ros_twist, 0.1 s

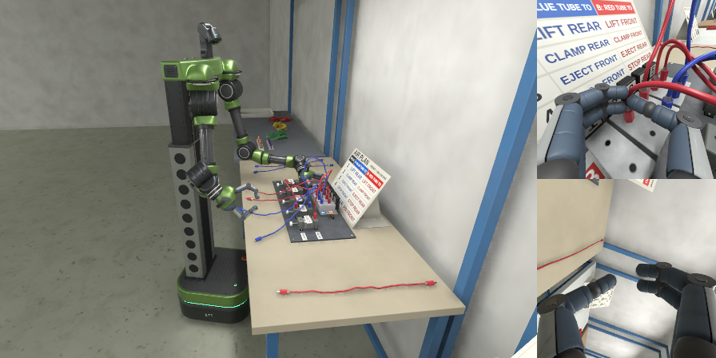R 404 -612 281, 97 18 -16, 8 42 91, 24, tips 0 -21 130, 12 20 130, -12 20 131. L 650 -25 102, 81 -56 -18, -58 -79 -18, 0, tips 0 9 129, 12 -6 130, -12 -7 130. Base. Camera 592 -1569 804, -14 90 -40, 99 16 0

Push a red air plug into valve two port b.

right_twist: {linear: {x: 0.000, y: 0.000, z: 0.000}, angular: {x: 0.00, y: 0.00, z: 0.00}}
right_gripper: {position: 0.024}
right_thumb: {thumb_x: 0.000, thumb_y: 0.000, thumb_z: 0.000}
right_index: {index_x: 0.000, index_y: 0.000, index_z: 0.000}
right_middle: {middle_x: 0.000, middle_y: 0.000, middle_z: 0.000}
left_twist: {linear: {x: -0.019, y: 0.010, z: 0.002}, angular: {x: 0.00, y: 0.00, z: 0.00}}
left_gripper: {position: 0.014}
left_thumb: {thumb_x: 0.000, thumb_y: 0.034, thumb_z: 0.010}
left_index: {index_x: 0.000, index_y: -0.033, index_z: 0.009}
left_middle: {middle_x: 0.000, middle_y: -0.032, middle_z: 0.011}
cmd_vel: {linear: {x: 0.000, y: 0.000}, angular: {z: 0.00}}
